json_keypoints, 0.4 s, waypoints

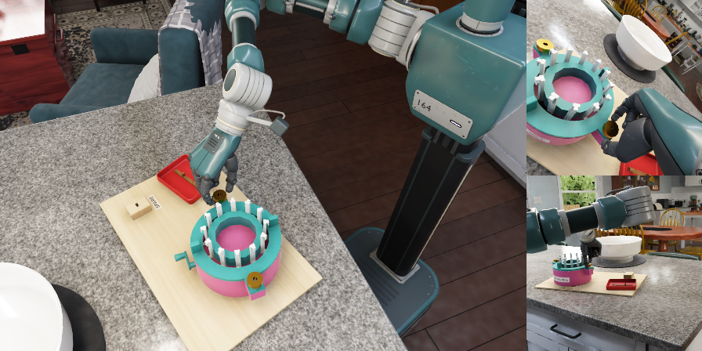R 550 -162 107, 2 6 -100, 99 11 3, 19, tips 14 23 125, 15 71 125, 6 43 74, -10 40 65, -21 39 59. Base. Camera 785 282 721, -41 -52 -75, -78 62 -1
{"arm": {"points": [546.9, -169.3, 226.3, 530.1, -163.9, 106.0, 569.0, -159.8, 107.2], "thumb": [14.4, 22.6, 124.7], "index": [15.1, 70.6, 125.5], "middle": [6.4, 42.9, 73.9], "ring": [-9.6, 39.8, 64.9], "little": [-21.4, 38.9, 59.2]}, "base": [0.0, 0.0, 0.000]}

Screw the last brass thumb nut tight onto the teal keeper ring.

{"arm": {"points": [546.2, -170.5, 225.3, 531.4, -165.0, 105.0, 566.4, -161.2, 106.0], "thumb": [15.4, 26.6, 124.7], "index": [15.0, 67.6, 125.5], "middle": [6.3, 43.1, 74.6], "ring": [-9.6, 39.9, 65.5], "little": [-21.1, 38.9, 59.7]}, "base": [0.0, -0.1, 0.000]}
